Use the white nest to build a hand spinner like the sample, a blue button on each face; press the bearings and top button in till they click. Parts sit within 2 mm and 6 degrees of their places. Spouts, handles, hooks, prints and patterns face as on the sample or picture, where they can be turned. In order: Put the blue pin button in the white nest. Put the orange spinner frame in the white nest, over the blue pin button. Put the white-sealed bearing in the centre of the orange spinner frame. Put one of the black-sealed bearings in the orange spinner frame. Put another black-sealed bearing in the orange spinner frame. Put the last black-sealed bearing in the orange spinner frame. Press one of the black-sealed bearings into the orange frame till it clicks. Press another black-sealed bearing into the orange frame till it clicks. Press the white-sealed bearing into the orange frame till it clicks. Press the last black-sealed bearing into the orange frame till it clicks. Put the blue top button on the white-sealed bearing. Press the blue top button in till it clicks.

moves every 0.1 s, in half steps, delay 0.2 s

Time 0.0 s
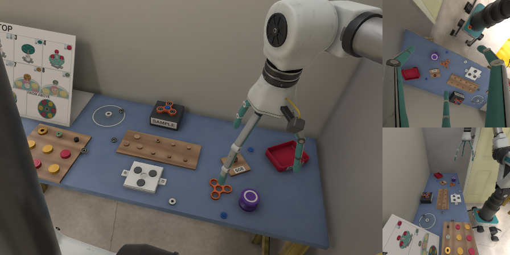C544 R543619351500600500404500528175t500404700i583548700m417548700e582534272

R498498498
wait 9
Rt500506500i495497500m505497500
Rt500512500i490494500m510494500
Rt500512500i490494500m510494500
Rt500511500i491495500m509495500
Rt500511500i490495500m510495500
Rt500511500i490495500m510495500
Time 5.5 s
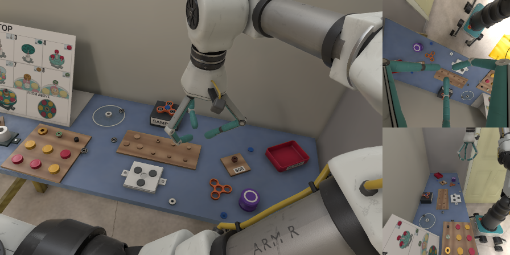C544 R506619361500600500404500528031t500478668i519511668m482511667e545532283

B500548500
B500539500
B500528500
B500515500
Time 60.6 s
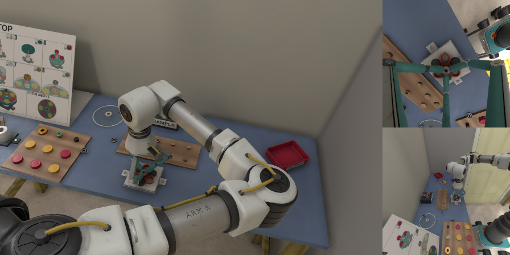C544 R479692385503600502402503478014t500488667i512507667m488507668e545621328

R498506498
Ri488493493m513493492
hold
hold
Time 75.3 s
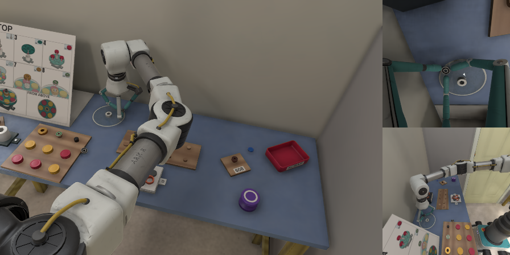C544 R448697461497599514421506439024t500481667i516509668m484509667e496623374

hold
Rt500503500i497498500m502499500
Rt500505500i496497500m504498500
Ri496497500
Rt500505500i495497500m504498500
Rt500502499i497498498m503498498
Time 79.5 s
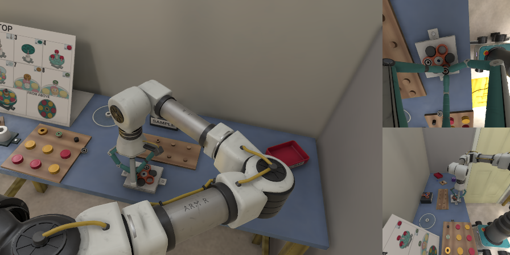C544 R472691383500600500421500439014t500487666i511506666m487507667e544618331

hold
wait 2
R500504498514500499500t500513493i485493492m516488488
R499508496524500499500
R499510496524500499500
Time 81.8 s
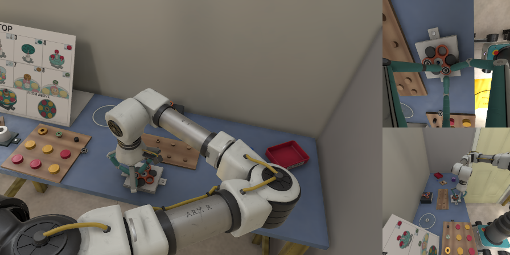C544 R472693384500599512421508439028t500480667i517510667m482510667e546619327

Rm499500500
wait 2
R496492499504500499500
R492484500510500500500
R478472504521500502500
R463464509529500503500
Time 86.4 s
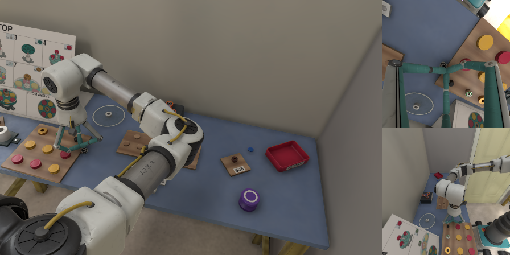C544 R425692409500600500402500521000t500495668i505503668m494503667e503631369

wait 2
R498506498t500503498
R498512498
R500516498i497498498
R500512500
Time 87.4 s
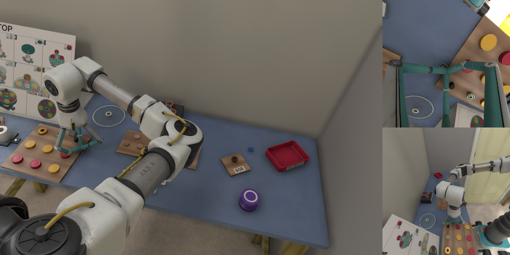C544 R425695409500600500402500521000t500495668i505504668m494503667e503632369

Rt500502498
Rt500508495i491494494m509495495
R502500498t500513491i484491489m516491490
R506500497t500516489i481489486m518489487
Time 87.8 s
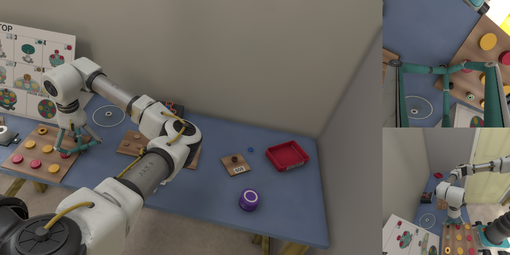C544 R424695409500600500402500521000t500495667i505504668m494503667e502632369

R509504496
R509508496t500515490i481489487
R509512496
R509512496
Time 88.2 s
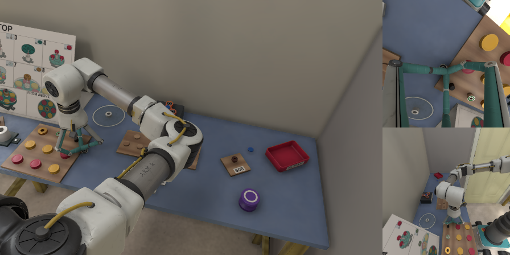C544 R425696409500600500402500521000t500497666i504503667m495503666e503633368

R507506497i482489487
hold
R504500497500500500500
R506500497
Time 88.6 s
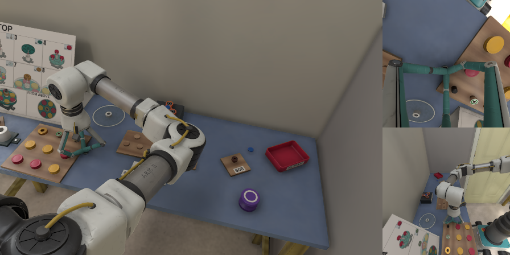C544 R427698408500600500402500521000t500497666i504503666m495503666e505633367

R511500496
R513500493t500513492i484490489m515491490
R517500493t500515490i482489487m518490488
R517500495
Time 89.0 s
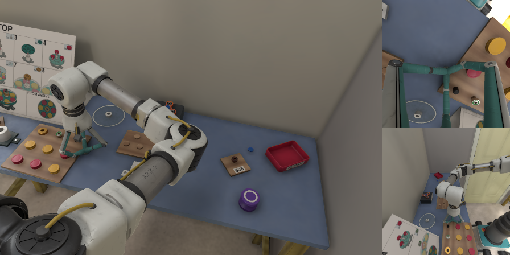C544 R428698408500600500402500521000t500497666i504503666m495503666e506634366

R515500495
R511500496
hold
hold
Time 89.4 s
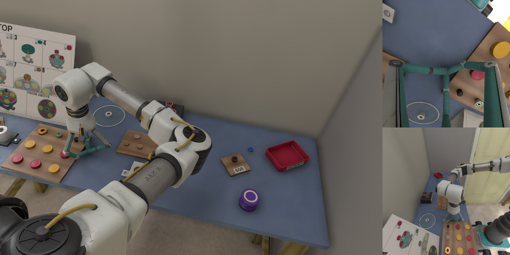C544 R431698407500600500402500521000t500497666i504503666m495503666e509634365

hold
R500492498t500514491i482489488m517490489
R500486498t500507494i489493492m510494492e504488501
R498474498t500493499i504501498m497502498
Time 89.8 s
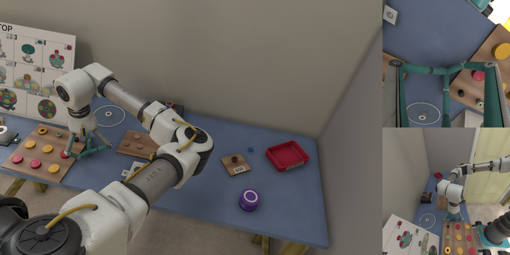C544 R432698407500600500402500521000t500497666i504503667m495503666e509633364

R498466498t500483502i514507501m487507501
R498464498t500483502i515508501m486508502
R498466500i511506502
hold
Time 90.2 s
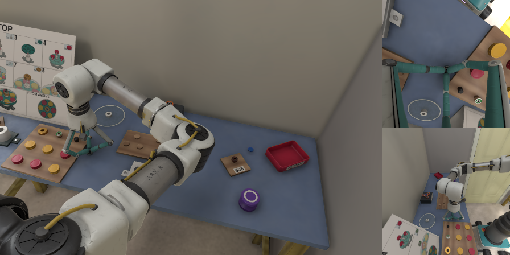C544 R432693407500600500402500521022t500482667i515508667m485508667e510630365

R498488498
hold
hold
hold
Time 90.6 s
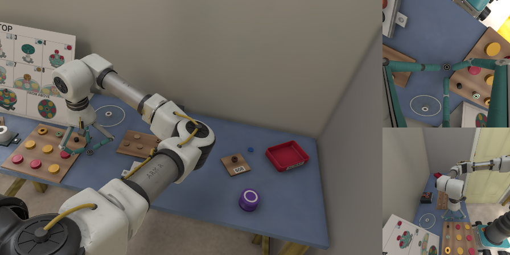C544 R432691407500600500402500521030t500478667i519510667m481511667e510629366

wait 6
R494520503
R491538506
R491542504
R492532501
R496518501
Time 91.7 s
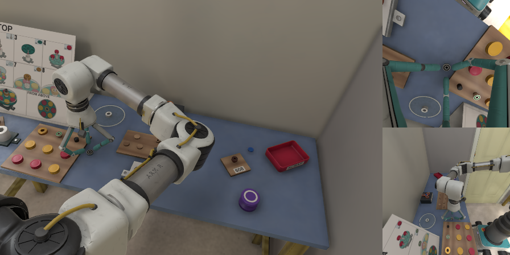C544 R432694408500600500402500521030t500478667i519510667m481511667e509632365

R498510498
hold
hold
hold
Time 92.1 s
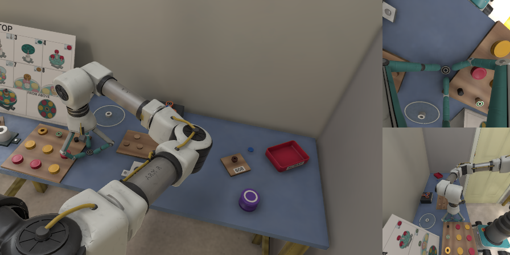C544 R431698408500600500402500521030t500478667i519510667m481511667e508633365

Rt500502500i498499500m502499500
Rt500505500i496498500m504498500
Rm504498500
Rt500504500i496498500m504498500
Rt500504500i496498500m504498500
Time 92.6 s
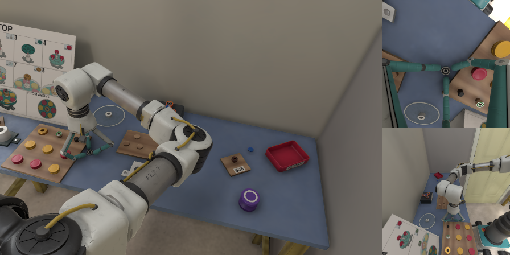C544 R431698408500600500402500521024t500482667i516509667m484509667e508633365

Rt500504500i496498500m504498500
Rt500504500i496498500m504498500
Rt500502499i498499499m502498499
Rt500503498i495497497m505497497
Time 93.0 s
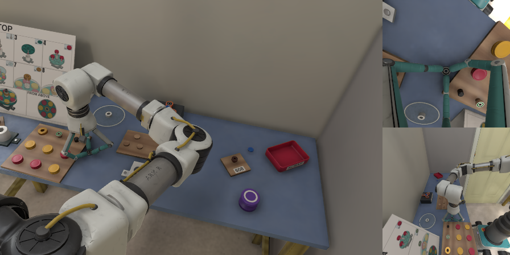C544 R431698408500600500402500521016t500486667i512507667m487508667e509633365

hold
Rt500504498i494497497m506497497
Ri494496497
Rt500505497i493496496m507496496
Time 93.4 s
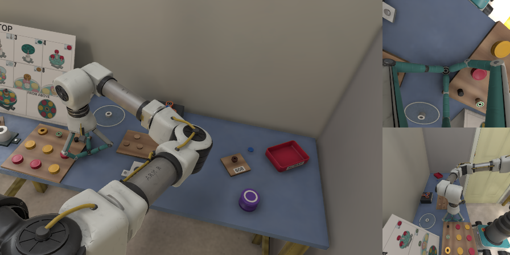C544 R431698408500600500402500521014t500487666i512507667m488507667e509633365

Ri492495496m508495496
hold
R500496498502500500500t500507497i491495495m510495495
R502490498508500500500t500508496i490494494m511495494
R509480492518500501500
R523468483531500500500t500509495i488493493m512493493
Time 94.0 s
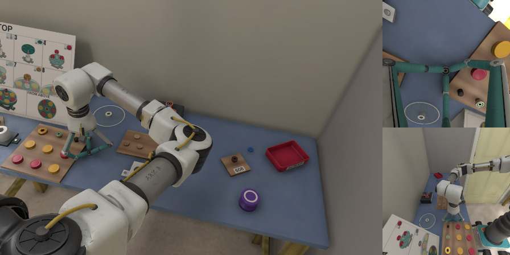C544 R431698408500600501402500521014t500487666i512507667m488507667e509633365

R545460471541500500500
R569458458547500501500t500510494i487493492m513493492
R586460451549500501500t500511494i486492492m514492492
R597466445547500501500m515492491
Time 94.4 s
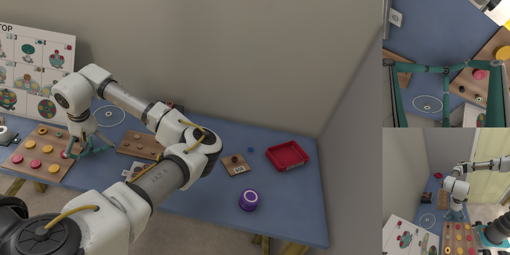C544 R435694407500599515402497521014t500487666i512507667m488507667e516631361

R601472442539500501500t500512494i485491491m516491491e611480365
R601478442526500499500e600472363
R603482442506500499500t500513492i483490489m517490489e583462368
R603488444485500499500
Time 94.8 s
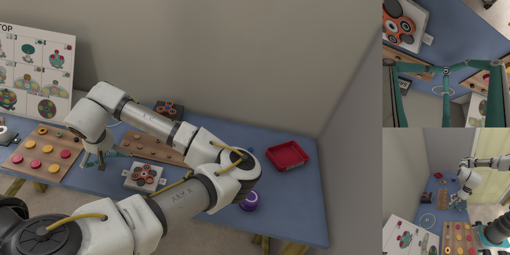C544 R451688400499591542402490519014t500487666i512507667m488507667e536628341

R602494448467500498500
R599500451457500498500
R586508457453500499500
R567518467451500499500
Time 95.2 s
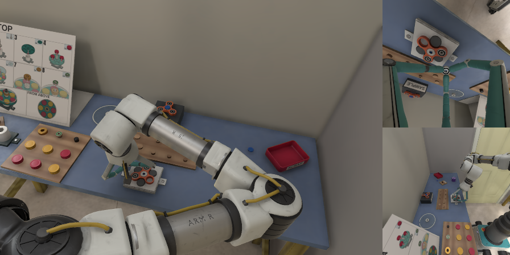C544 R471686389500593536402492519014t500488666i512507667m488507667e549621318

R545522477455500498500
R522520490459500500500
R507512495471500499500
R500504498484500499500
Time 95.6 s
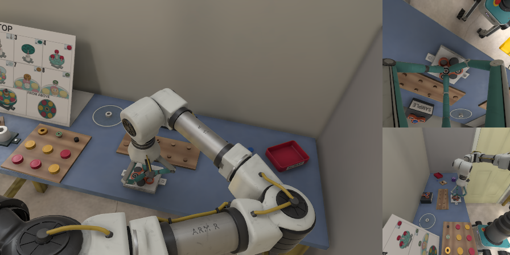C544 R483689382500600510402498521014t500488666i512507667m488507667e549621318

hold
hold
hold
hold
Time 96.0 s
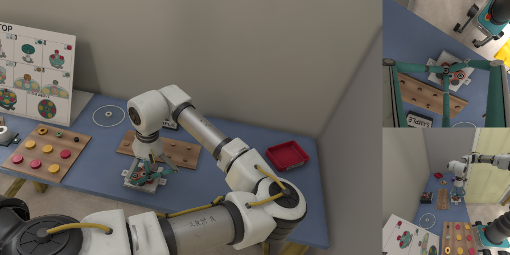C544 R483691381500600500402500521014t500488666i512507667m488507667e548622321

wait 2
R498502498
R500506498
R500508498
R500508498
R498506498
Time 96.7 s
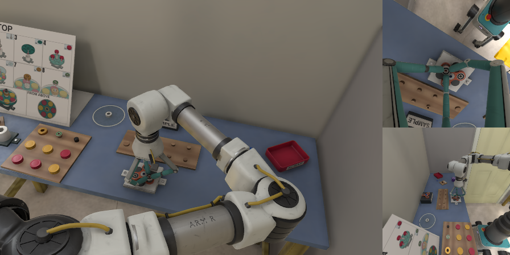C544 R483691381500600500402500521014t500488666i512507667m488507667e548622321

R498504498
R498502498
hold
hold
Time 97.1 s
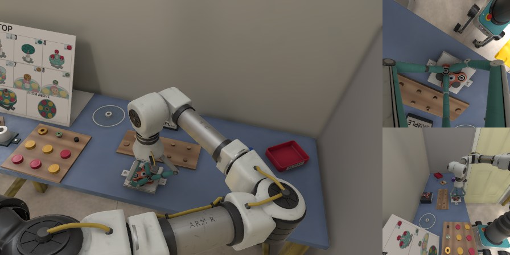C544 R484693381500600500402500521014t500488666i512507667m488507667e548622321

hold
Rt500510495i487492493m514492492
Rt500503498i495497498m505497498
Rt500499500i500500501m500500501
Rt500498500i501501500m499501500
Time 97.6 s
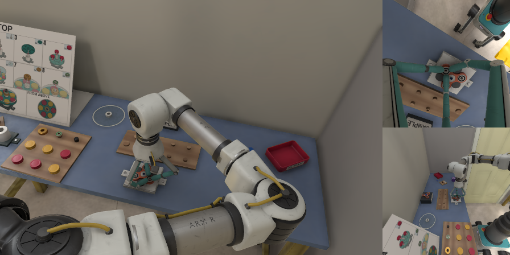C544 R484693381500600500402500521014t500488666i512507667m488507668e548623321

Rt500497500i502501500m498501500
Rt500497500i503502499m497502499
Rt500494501i506503500m494503500
Rt500494501
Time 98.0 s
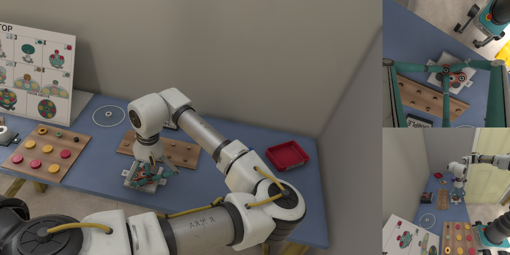C544 R484693381500600500402500521019t500485666i514508667m486508668e548623321

Rm497502500
hold
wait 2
R498492500t500504500i496497500m504497500
R498488500
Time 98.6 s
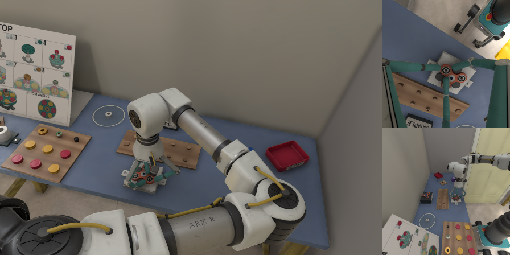C544 R484693381500600500402500521030t500479667i518511668m481511668e548623321

R500488498t500504500i496498500m504498500
R502492498t500504500i495498500m505498500
R502496498t500504500i495498500m505498500
Rt500504500i496497500m504497500
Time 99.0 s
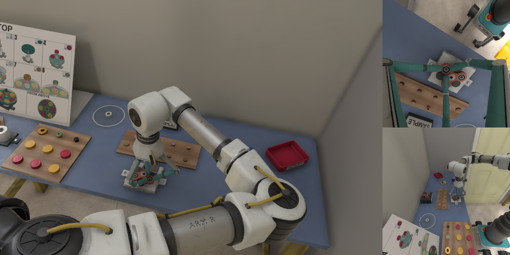C544 R484692381500600500402500521021t500483667i514508668m485508667e548622321

Rt500504501i496497500m504497500
Rt500504500i496497500m504497500
Rt500505500i495498500m504498500
Rt500505500i495498500m504498500
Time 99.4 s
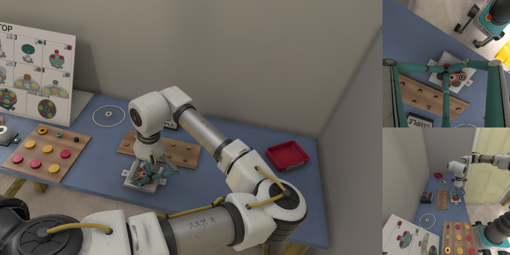C544 R484692381500600500402500521008t500489668i509505668m491505668e548622320

Rt500505500i496498500m504498500
Rt500505500i497498500m504498500
Rt500502499i497498498m503498498
Rt500503498i495497497m505498497
Rm505497497
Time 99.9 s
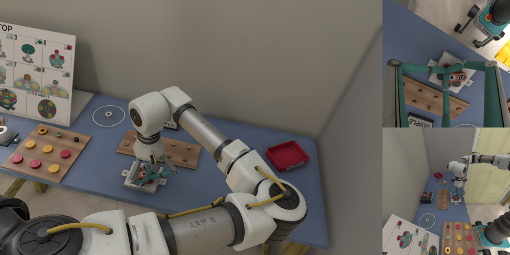C544 R484692381500600500402500521000t500494668i505502668m495503668e548622320

hold
Rt500503498
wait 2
R498506498
R498514498
R498522498
R498522498e504502491
R498526498t500510494i486493492m513493492
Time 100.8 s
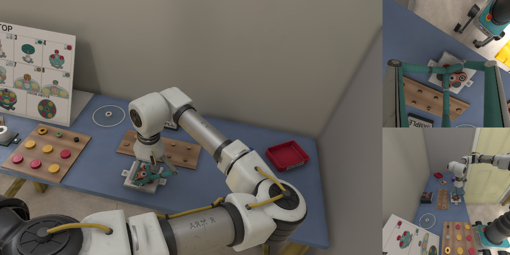C544 R484693381500600500402500521000t500494668i505502668m495503668e548622320

R498530498500500500500t500518489i478488485m522488485
R500530498t500521486i473486481m526486481
Ri475486483
Rt500519488m524486484
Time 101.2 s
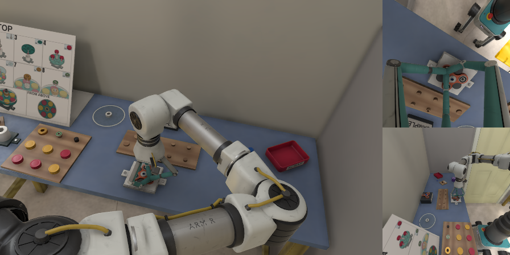C544 R484694381500600500402500521000t500496664i504502665m496502665e548622320

hold
hold
R497502496
R495482497
R476474503
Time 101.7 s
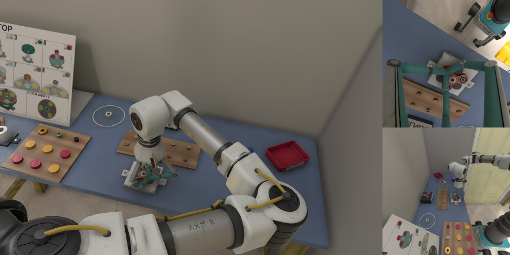C544 R484694381499600501402499521000t500496664i504502664m496502664e548622319

R454474507m525486483
R437486510i475486482m525486482
R435500512
R454506507
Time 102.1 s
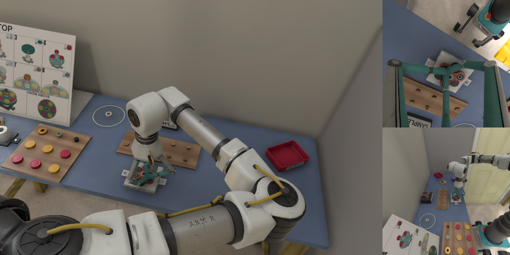C544 R481692382500600500402500521000t500496665i504502666m496502666e547622323

R476504503
hold
Rt500518487i476487483m523487483
Rt500513491i481491488m518491488
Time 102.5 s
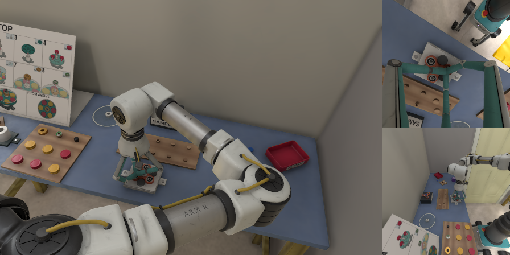C544 R473692383500600500402500521000t500496665i504502666m496502666e544624330

R498504498t500509494i487494493m513494493
R496510499t500504497i492498497m507498497
R496516499t500499500i497501500m502501500
R498520498
R498522498t500503499i494498498m505498498
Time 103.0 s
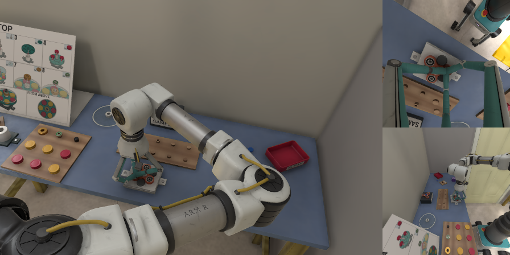C544 R473693383500600500402500521000t500495666i504502666m496502667e544624330

R498528498t500511493i485492491m514492491
Rt500518488i477487484m523487484
R500526498t500496503i501501503m499501503
Rt500499504i498500504m502500504
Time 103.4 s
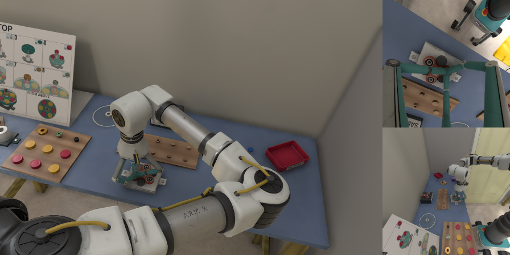C544 R473694383500600501402499521000t500495664i504503665m495503665e544625329

hold
hold
Rt500501504i498499503m502499503
R500514498m503499502
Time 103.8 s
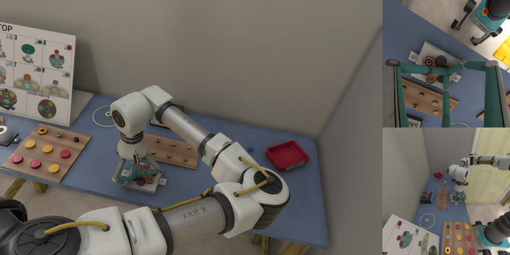C544 R473694383500600501402499521000t500495664i504503665m495503665e544625329

R500492498
R504480499t500499501i498499500m502499500
R515478503t500508495i488492492m512492492
R525482505t500518487i478487483m522487483
R532492508t500521485i475485480m525485480
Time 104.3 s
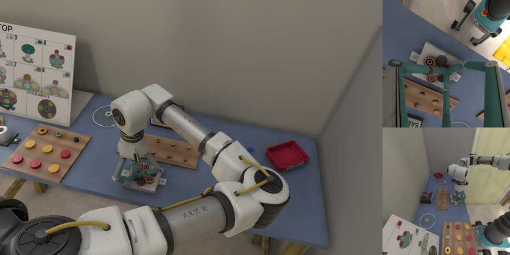C544 R474693383500600500402500521000t500495667i505503668m495503668e544624329

R528504509
R517512505t500519486i476486481m524486481
R506518501
R500520498
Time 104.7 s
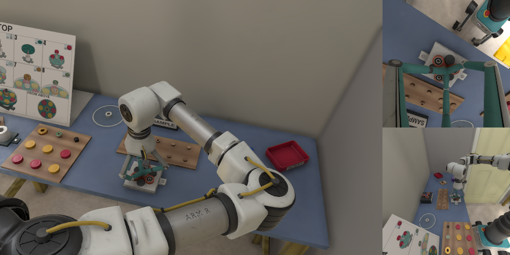C544 R479692385500600500402500521000t500496666i504502666m496502667e545623326

R498522498t500518487i477487483m523487483
R498526498t500517488i478488484m522488484
R498528498t500519486i476486482m524486482
Rt500519487i476486483
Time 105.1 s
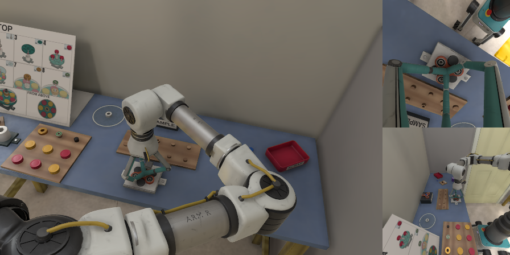C544 R479694385500600500402500521000t500497665i504502666m496502666e545624326

hold
hold
R498502498
R498482500
